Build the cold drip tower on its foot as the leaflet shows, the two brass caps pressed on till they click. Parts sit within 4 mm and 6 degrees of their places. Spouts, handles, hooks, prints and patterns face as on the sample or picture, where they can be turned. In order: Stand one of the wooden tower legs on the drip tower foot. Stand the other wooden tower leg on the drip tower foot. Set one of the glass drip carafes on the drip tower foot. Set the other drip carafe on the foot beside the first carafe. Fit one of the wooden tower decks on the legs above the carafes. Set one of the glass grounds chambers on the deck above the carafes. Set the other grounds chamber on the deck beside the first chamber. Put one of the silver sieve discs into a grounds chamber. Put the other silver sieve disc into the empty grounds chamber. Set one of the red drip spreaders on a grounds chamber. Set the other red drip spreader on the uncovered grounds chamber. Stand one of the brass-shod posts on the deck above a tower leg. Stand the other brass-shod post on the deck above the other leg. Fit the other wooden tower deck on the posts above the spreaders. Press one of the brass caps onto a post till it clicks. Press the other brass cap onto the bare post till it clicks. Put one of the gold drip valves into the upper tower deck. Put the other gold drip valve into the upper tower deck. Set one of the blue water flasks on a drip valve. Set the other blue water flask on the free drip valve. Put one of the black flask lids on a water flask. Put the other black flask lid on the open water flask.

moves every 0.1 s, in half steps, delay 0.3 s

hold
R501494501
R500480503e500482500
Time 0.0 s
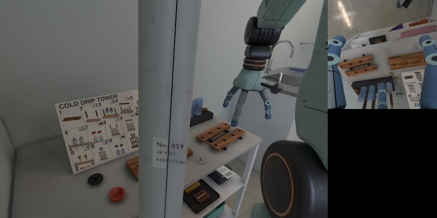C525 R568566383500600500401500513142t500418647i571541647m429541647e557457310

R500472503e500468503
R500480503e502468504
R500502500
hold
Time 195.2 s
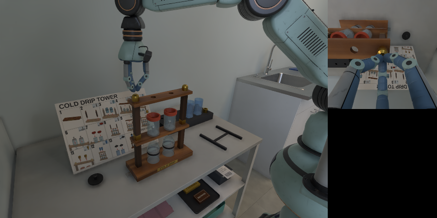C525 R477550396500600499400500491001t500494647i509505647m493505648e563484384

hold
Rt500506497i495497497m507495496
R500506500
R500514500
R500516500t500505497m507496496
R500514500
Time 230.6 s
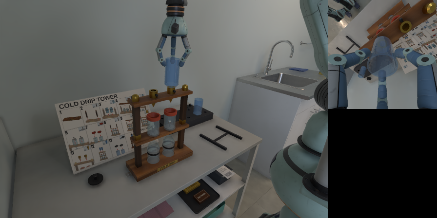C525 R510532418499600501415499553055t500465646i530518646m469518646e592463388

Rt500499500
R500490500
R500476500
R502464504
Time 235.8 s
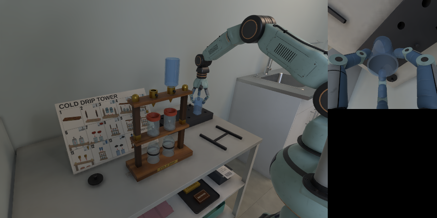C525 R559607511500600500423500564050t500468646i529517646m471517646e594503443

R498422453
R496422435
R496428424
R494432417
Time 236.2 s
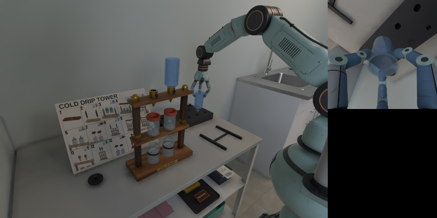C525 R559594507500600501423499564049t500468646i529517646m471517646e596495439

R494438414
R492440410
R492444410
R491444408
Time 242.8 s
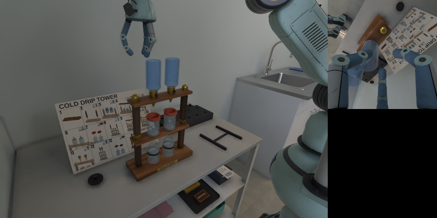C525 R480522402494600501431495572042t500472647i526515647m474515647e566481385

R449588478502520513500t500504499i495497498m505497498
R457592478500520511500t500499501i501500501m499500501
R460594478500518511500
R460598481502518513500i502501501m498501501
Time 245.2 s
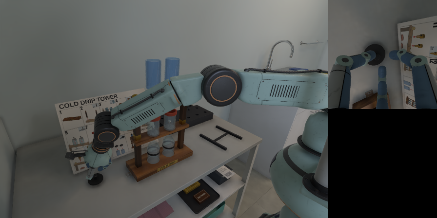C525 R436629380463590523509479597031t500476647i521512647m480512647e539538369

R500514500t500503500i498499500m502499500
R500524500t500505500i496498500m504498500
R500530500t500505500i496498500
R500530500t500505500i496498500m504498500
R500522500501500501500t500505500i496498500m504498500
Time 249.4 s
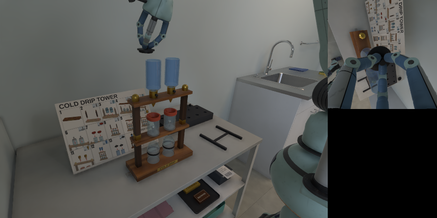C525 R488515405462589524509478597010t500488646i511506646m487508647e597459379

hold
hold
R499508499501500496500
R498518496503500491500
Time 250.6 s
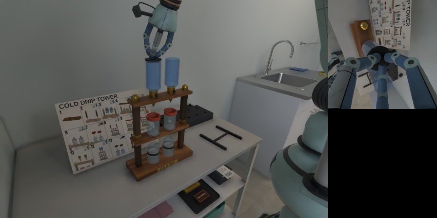C525 R492523405468591525507476597010t500488646i511506646m487508647e598458379

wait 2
R499498501t500505498i494496497m508494496
Rt500499500i499500500m501500500
R499498501t500498500i502501500m498501500
R500498500t500496500i504502500m497502500
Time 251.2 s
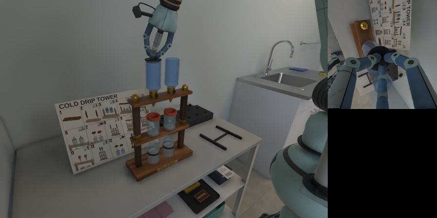C525 R492523405468591525507476597010t500488646i511506646m487508647e598458379

Rt500492499i507505499m493504499
Rt500491500i507504500
Rt500494500m497502499
Ri502501501
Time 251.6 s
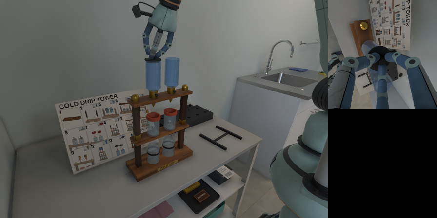C525 R492523406468591525507476597016t500485647i513507646m484509647e598458379

Rm501499500
hold
R500490500
R500474500
R503460508
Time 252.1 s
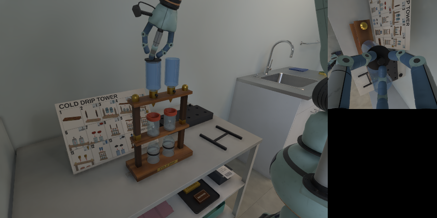C525 R492523406468591525507476597028t500478646i519511647m480512646e598458379

R508458521501502501500
R518464545501504501500
R527474570501506501500
R536494590501508501500
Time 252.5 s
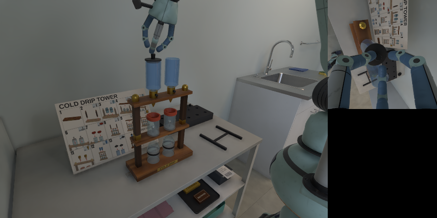C525 R492516407468591525507476597028t500478646i519511647m481511647e598458379

R539516598503508503500
R539534598503510503500
R537544594503510503500
R536552590503510503500
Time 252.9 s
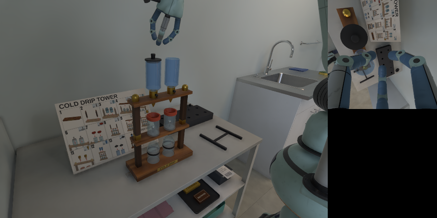C525 R498513423468591528512475596028t500478646i519511647m481511647e602457382

R534560588504510504500
R533564587504512504500
R533566584504512501500
R534568583504510501500
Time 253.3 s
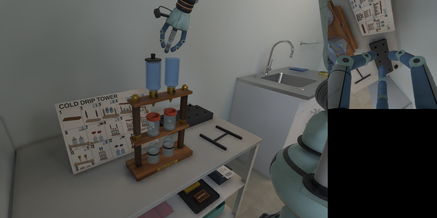C525 R506523444468589531520474595028t500478646i519511647m481511647e605457386

R533570581503510503500t500498500i502501500m498501500
R533570581503510503500i503502500
R531572580504510504500t500498500m498501500
R531572580504512504500
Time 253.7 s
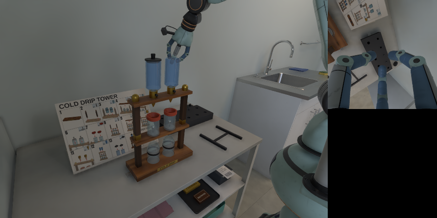C525 R514538462468588536528472592028t500477646i519511647m481511647e603459392

R531570580503512503500
R533570581503510503500
R531570580506510503500
R531568580506510503500
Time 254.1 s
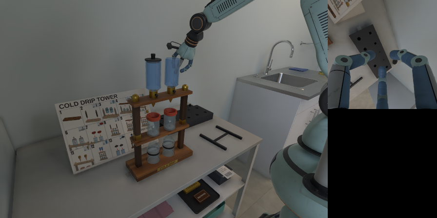C525 R520553480469586540536471589033t500475647i522513647m479512647e600463401

R533568581503510503500
R534566583503510503500
R534564583503510503500
R536562584504512504500
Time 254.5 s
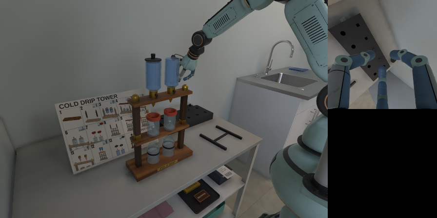C525 R527569498471585544543470585033t500475647i522513647m479512647e596470412

R536562587504512504500
R536562587503510503500
R534560586503510503500
R536560584506510503500
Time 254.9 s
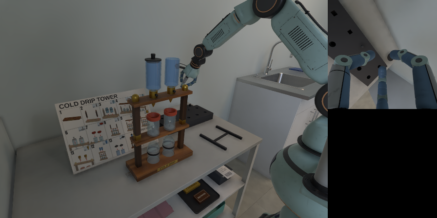C525 R535583516473583548551470581033t500475647i522513647m479512647e594481425

R537562586506510503500
R536566584504510504500
R534570580504510504500
R533574576503510503500
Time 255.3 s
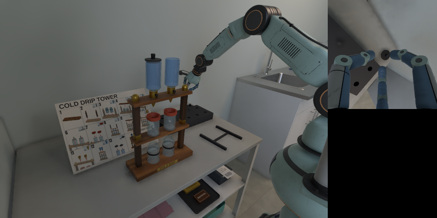C525 R543596535475582552557469576033t500475647i522513647m479512647e594495438

R531580571503510503500
R527580565504510504500
R522576555506508503500
R515562539504506501500
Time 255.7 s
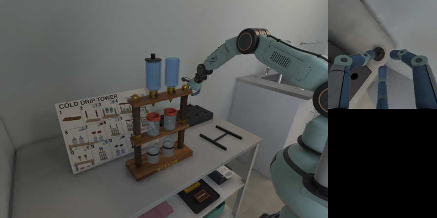C525 R550612553477580555563469571033t500475647i522513647m479512647e595514449

R509544525
R505522513501502501500
R502508504
hold
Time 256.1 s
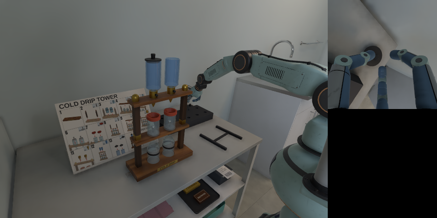C525 R555627563479579558568469567033t500475647i522513647m479512647e597536455

hold
R499510499
R497520500t500505500i495497500m504497500
R499528501
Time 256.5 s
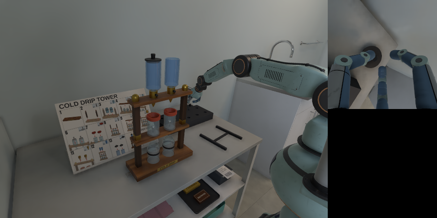C525 R555629565479578558568469566033t500475647i522513647m479512647e598541456

R500530500t500505500i495497500m504498500
R501528499t500505500i495497500m505498500
R500522500t500505500i495497500m505498500
Rt500505500i495497500m505497500
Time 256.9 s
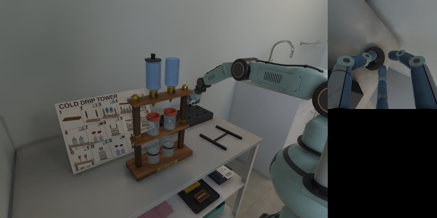C525 R555633565479579558568469566025t500479647i518511647m482510647e598545456

Rt500504501i495497500m505497500
R500504500t500500501i495497500m500499500
Rt500498500i495497499
Rt500503499i496498498m505496498
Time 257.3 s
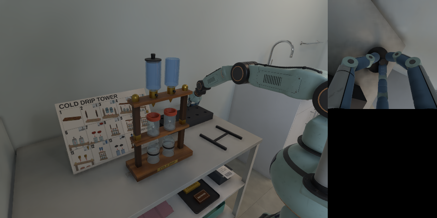C525 R555636565479578558568469566014t500485646i513508647m486509647e598549456

Rt500507497i492495495m511493495
R500502500t500512495i487493492m515490492
R500486500i486492491m515490491
R499466499
R494440494t500509495i489494493m513491492
R490422485500498500500t500508496i491495495m511492494
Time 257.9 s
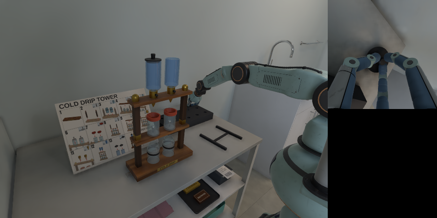C525 R555636565479578558568469566010t500487646i511506647m488508647e598549456

R484408471
R478408459500498500500t500510496i489494494m513491493
R472410448500496500500t500511495i488493493m514490492
R469414443i487493492m515490491
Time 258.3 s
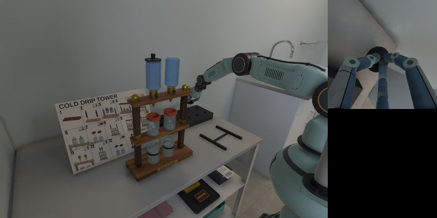C525 R554625563478578558568469567010t500487646i510506646m488508647e597536455

R468418438499496499500t500511494
R463420434499494499500
R463422429
R465428427499496501500
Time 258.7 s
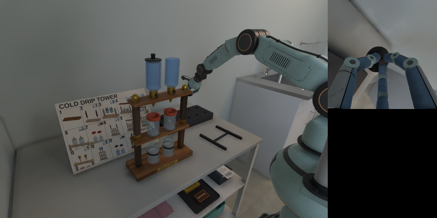C525 R548605553477578559567469568010t500487647i510506646m488508647e595512448

R463430426499496501500
R463432426499496499500
R463434423499496499500
R464434419499494499500
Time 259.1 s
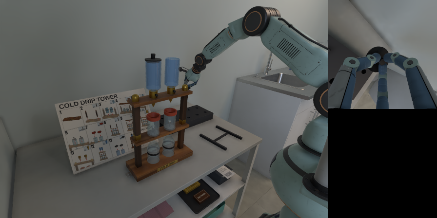C525 R541588537475578558564469570010t500487646i510506646m488508647e594494437

R467436419
R469438417499496501500
R470442416499496501500
R473442416499496499500
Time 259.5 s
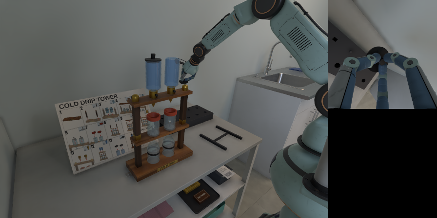C525 R533574520473578556561469573010t500487646i510506646m488508647e594480424

R473440413499496499500
R477444411500496500500
R480444408500494500500
R480444408
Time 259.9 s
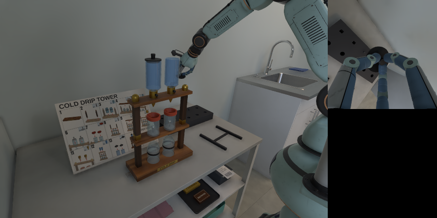C525 R526560502471578556559469574010t500487646i510506646m488508647e596470411

R484444410497496500500
R484442410497494500500
R484440410
R485440411499496499500
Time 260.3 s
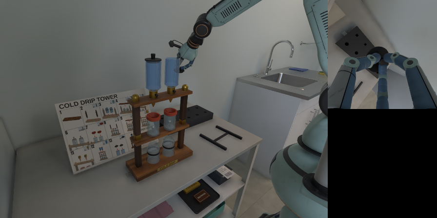C525 R522548482469578555557469576010t500487646i510506646m488508647e602461398

R484438413500496500500
R483438414500496500500
R481438413499494499500i488493493m514489491
R480440411
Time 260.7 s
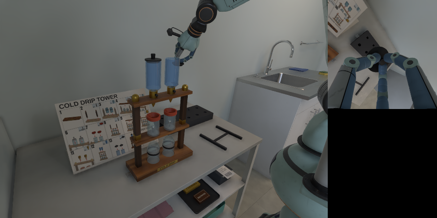C525 R518535462468578553554469578010t500487646i510506646m488508647e609456387

R481448410499496501500
R478456404499496501500
R478474410500496500500
R478492418499496499500
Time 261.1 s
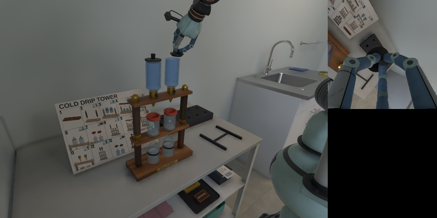C525 R515521443466578552552469580010t500487646i510506646m488508647e616453381

R483506440
R489512462t499508496i494497497m511491493
R495508482500498500500t499508496
R500502494t499508496
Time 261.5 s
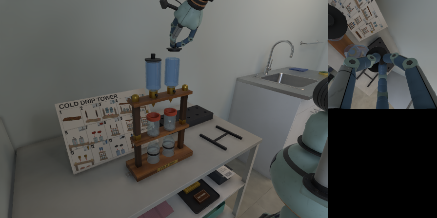C525 R510515423464578551549469581009t500487646i509505646m488508647e617453378

Rt499509496i494497497
hold
R499502501
R500508500
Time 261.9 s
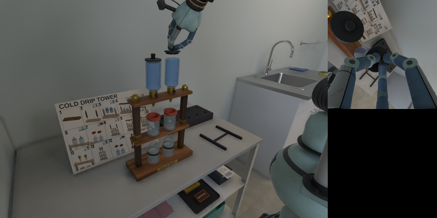C525 R509517418464578551548469582009t500487646i509505646m487508647e617453377

R501516499
R501518499
R501518499
R501518499t499509496i495497498m511490493
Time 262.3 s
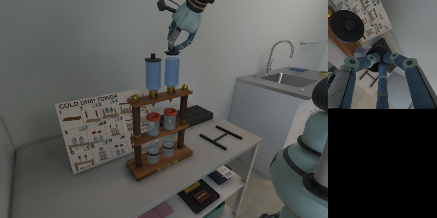C525 R509518418464578551548469582009t500487647i509505646m488508647e617453377

R499514499
R500508500
hold
hold
